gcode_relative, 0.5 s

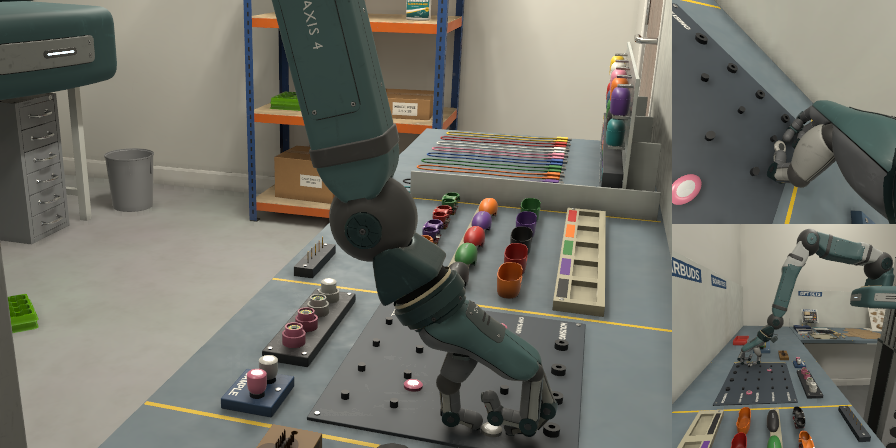R 596 217 802, 0 0 -100, 94 35 0, 9, tips 18 30 107, 18 64 108, 6 44 74. Camera 861 -394 1227, -56 77 -32, 81 59 1

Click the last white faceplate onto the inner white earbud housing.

G91 G1 X0.0 Y0.0 Z0.0 A0.0 B0.0 C0.0 S4.1
M100 (thumb) -0.1 1.2 0.1
M100 (index) -0.1 -5.1 -0.3
